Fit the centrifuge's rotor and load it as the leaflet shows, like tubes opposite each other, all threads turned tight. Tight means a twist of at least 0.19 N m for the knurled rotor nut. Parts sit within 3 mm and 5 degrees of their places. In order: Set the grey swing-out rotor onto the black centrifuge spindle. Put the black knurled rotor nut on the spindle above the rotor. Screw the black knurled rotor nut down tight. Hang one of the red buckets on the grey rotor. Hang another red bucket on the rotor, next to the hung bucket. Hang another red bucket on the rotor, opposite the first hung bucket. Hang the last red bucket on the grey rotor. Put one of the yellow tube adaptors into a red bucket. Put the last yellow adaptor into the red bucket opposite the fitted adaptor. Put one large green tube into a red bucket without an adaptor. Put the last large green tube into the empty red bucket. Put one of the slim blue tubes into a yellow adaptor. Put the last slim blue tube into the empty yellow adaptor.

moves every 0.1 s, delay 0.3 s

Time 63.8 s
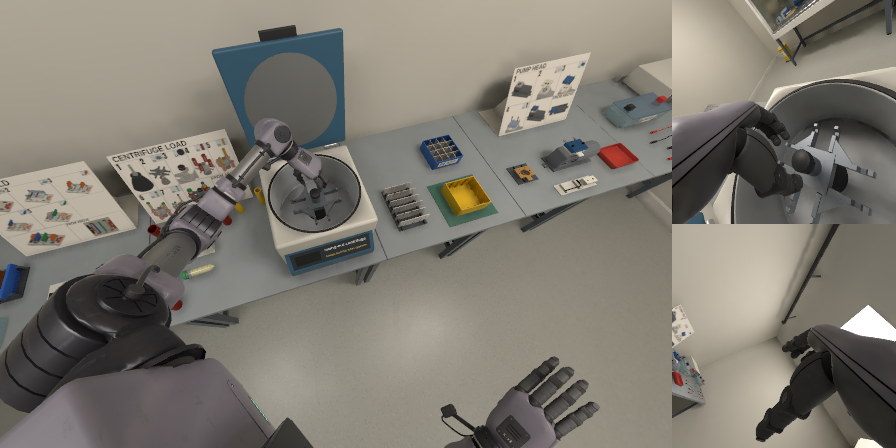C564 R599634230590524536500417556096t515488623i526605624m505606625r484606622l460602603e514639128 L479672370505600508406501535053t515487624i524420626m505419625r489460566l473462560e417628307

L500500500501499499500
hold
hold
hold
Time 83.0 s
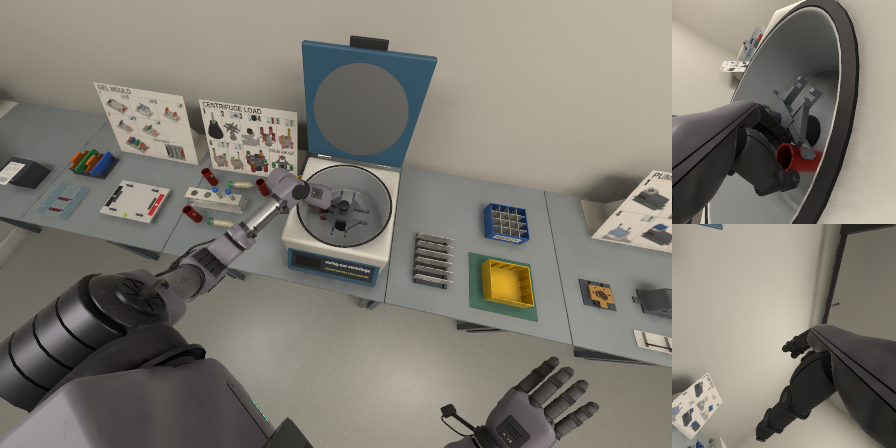C564 R601633228590524535500417556096t515488623i526605624m505606625r484606622l460602603e515638126 L491694360507594532403499523042t514484624i523426626m505427626r488458557l472460551e421642285

Li500501500r500500504l500501504
Ll500501504
Lt500499500l500501502
hold
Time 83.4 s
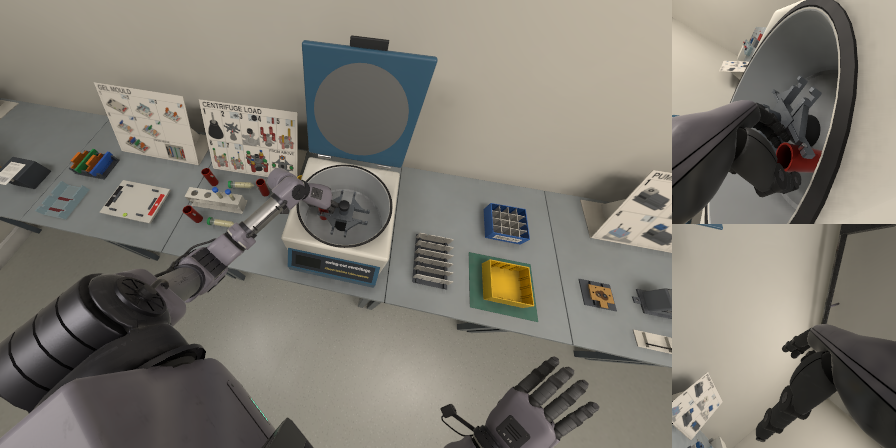C564 R601633228590524535500417556096t515488623i526605624m505606625r484606622l460602603e515638126 L490694360507594532403499523044t515483624i523424625m505424625r489460565l473461557e421642285

L501495500t500501500i500498500m500497500
L501487500
L499476501500498500500t500504500i500496500m500494500
L495466503499494500500t500504500i500496500m500492500
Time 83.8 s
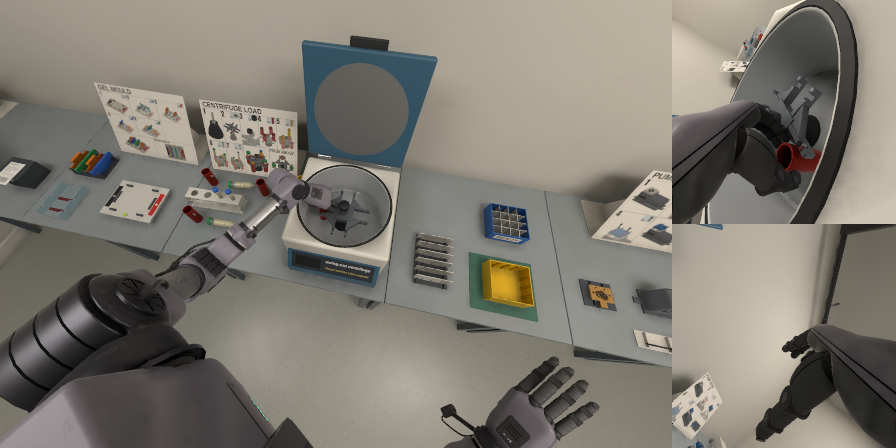C564 R601633228590524535500417556096t515488623i526605624m505606625r484606622l460602603e515638126 L490694360507594532403499523043t515483624i523424625m505425625r489460566l473462559e421642286

L490463504497489500500m500496500
L487464506496485501500m500499500
L485471507495483501500m500502500
L485479508495482500500
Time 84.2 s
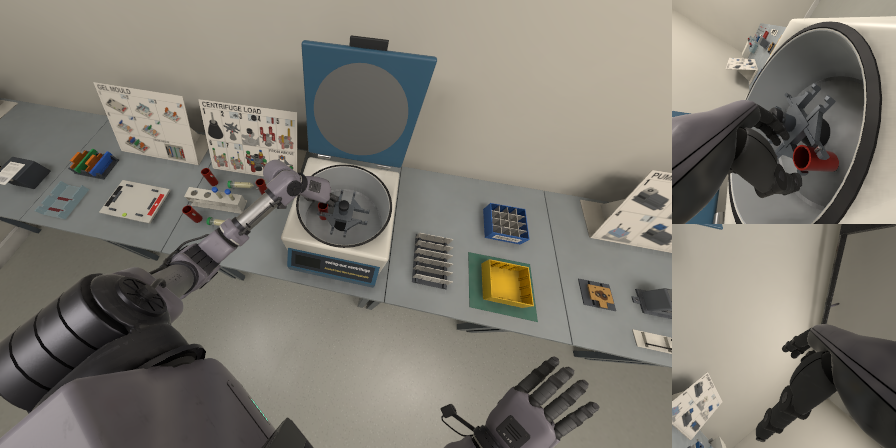C564 R601633228590524535500417556096t515488623i526605624m505606625r484606622l460602603e515638126 L488681361504595531401500514053t515487624i524420625m505417625r489460566l473462559e414638288

L484487508495482499500m500501500
L484493508496482499500
L484497508496481499500
L484498508496481499500
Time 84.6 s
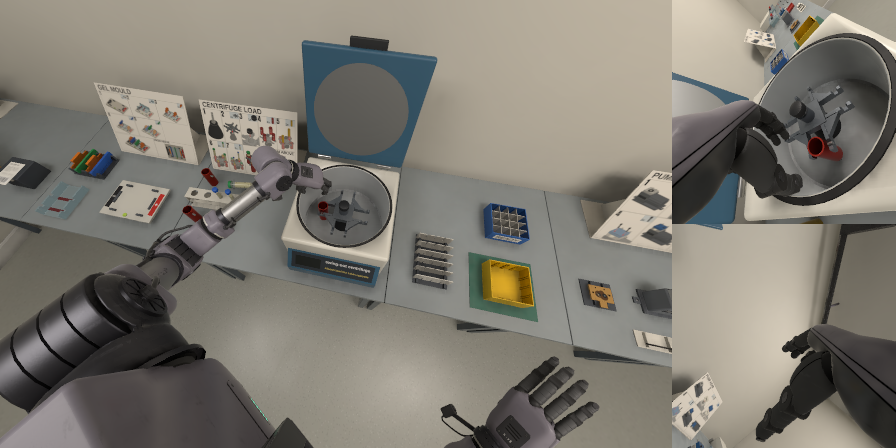C564 R601633228590524535500417556096t515488623i526605624m505606625r484606622l460602603e515638126 L482671364497597524401500488053t515487624i524419625m505419625r489460566l473462559e406633291

L484499507496482499500
L484499508496482498500
L484499508496482498500
L484499508496482498500
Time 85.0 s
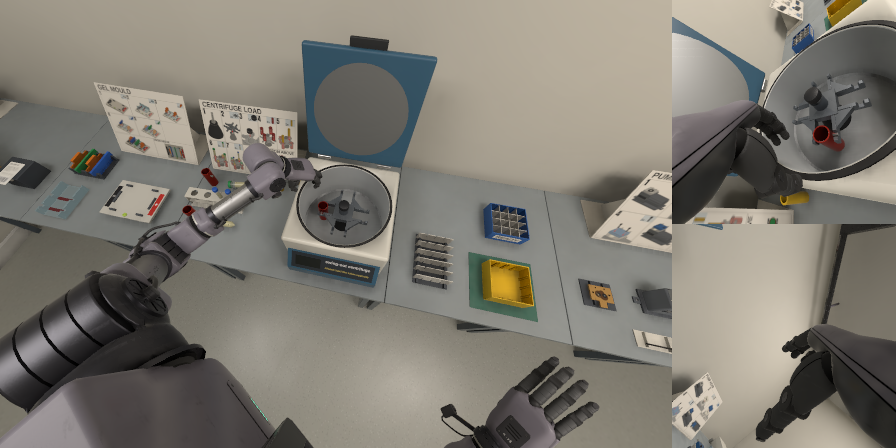C564 R601633228590524535500417556096t515488623i526605624m505606625r484606622l460602603e515638126 L475670367493598517406500465053t515487624i524419625m505419625r489460566l473462559e402630291

L484500507496482497500
L483501507496481497500
L483502508497482497500
L484504507498482497500
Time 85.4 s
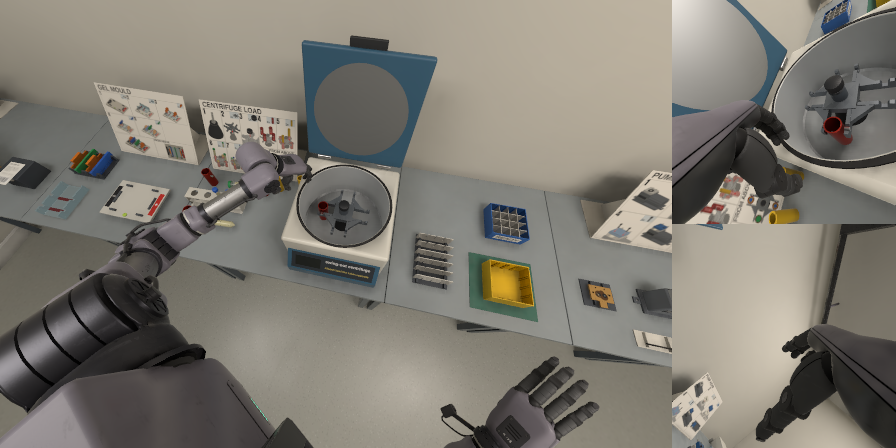C564 R601633228590524535500417556096t515488623i526605624m505606625r484606622l460602603e515638126 L468670370493599508421500438053t515487624i524419625m505419625r489460566l473462559e396626292

L483506507498482497500
L483508507497482496500
L483508507497482496500
L483508507498482496500
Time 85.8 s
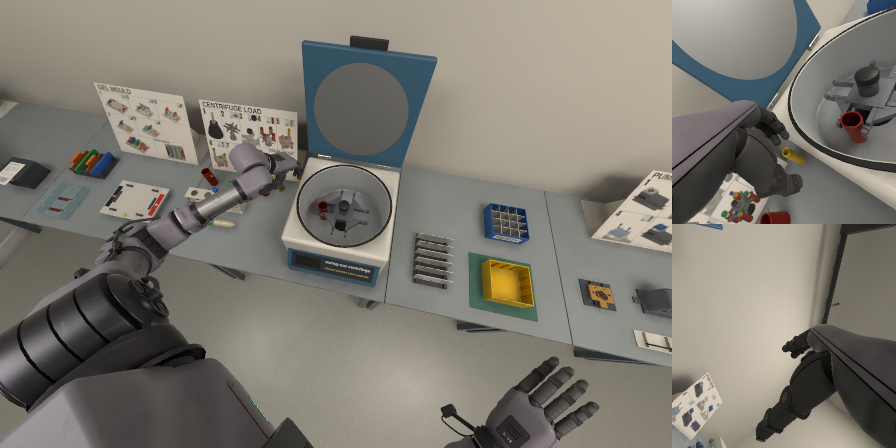C564 R601633228590524535500417556096t515488623i526605624m505606625r484606622l460602603e515638126 L460671373497600502441500419053t515487624i524419625m505419625r489460566l473462559e392623292

L483509507499482496500
L483510507499482496500
L484511506499482496500
L483511507499481496500
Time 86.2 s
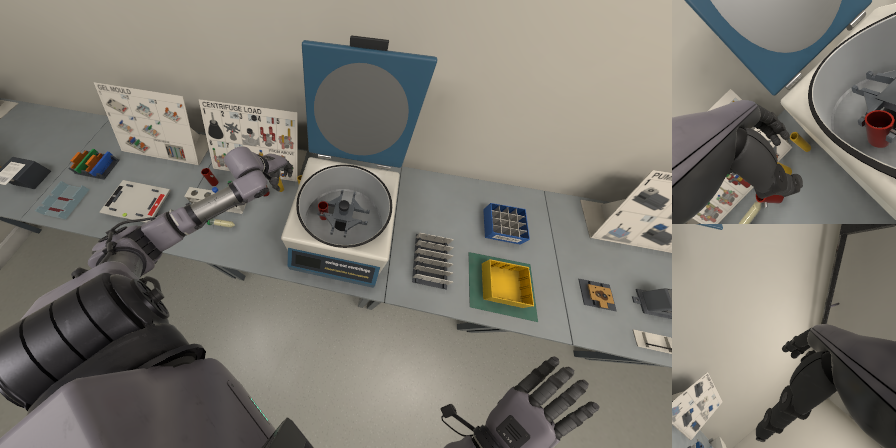C564 R601633228590524535500417556096t515488623i526605624m505606625r484606622l460602603e515638126 L453675376503600499465500406053t515487624i524419625m505419625r489460566l473462559e390622291

L483510507500482496500
L483510507500482496500
L483510506500482496500
L483511506500482495500
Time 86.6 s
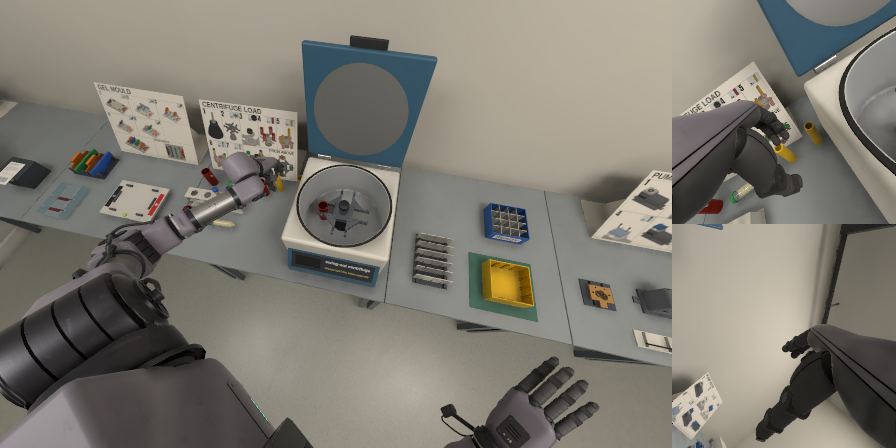C564 R601633228590524535500417556096t515488623i526605624m505606625r484606622l460602603e515638126 L447679379509600499488500401053t515487624i524419625m505419625r489460566l473462559e390623289

L483511506501482495500
L483510506502482496500
L484510505502482496500
L484511506501482496500
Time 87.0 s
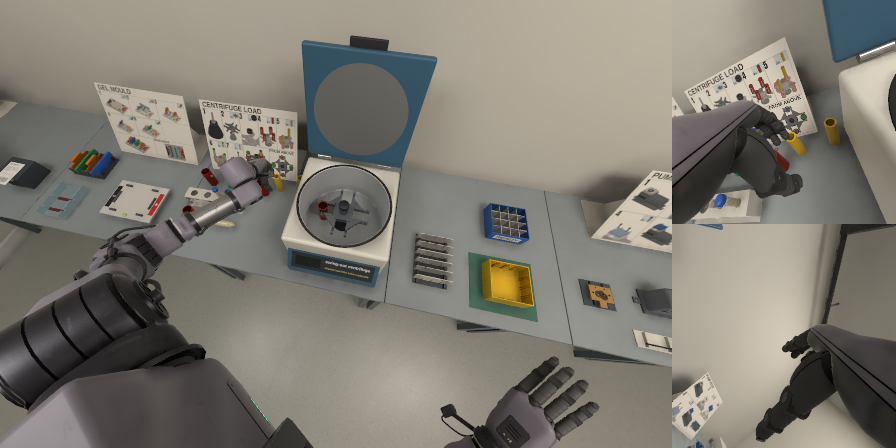C564 R601633228590524535500417556096t515488623i526605624m505606625r484606622l460602603e515638126 L439684382517599503519500402053t515487624i524419625m505419625r489460566l473462559e391625287

L483511506502482496500
L484510506502482496500
L484511505502482497500
L484510506503482497500
